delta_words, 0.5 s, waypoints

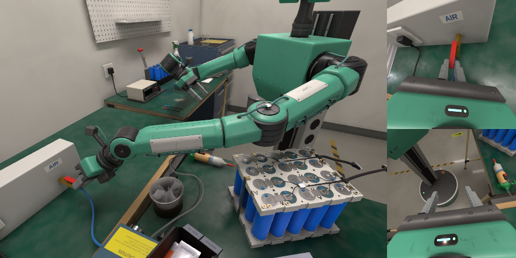R 39 340 847, 71 64 -29, -39 1 -92, 69. L -332 433 396, -75 66 -8, 34 48 80, 14. Camera 505, 0 53 85, 100 0 0

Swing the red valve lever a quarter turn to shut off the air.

R right 1 tipaway 0 L right 3 up 1 away 35 tipaway 27 ccw 28 close 14
